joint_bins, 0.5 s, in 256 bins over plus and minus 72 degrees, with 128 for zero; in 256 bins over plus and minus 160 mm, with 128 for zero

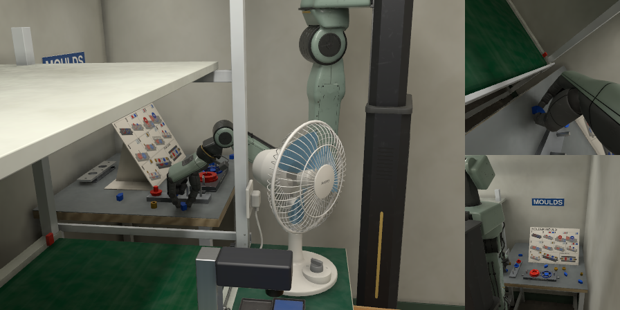R joints -29 -6 129 -10 -82 -6, 478 188 824, 15 -15 -98, 88 48 6, 4, tips 20 38 148, 22 69 150, 8 52 88, -13 48 78. Torso joints 581. Base. Camera -149 1437 1371, 33 -90 -27, -94 -33 -3

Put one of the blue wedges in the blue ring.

134 133 136 133 116 120 0 128 130 127 128 127 128 128 128 124 128 128 124 128 128 128 128
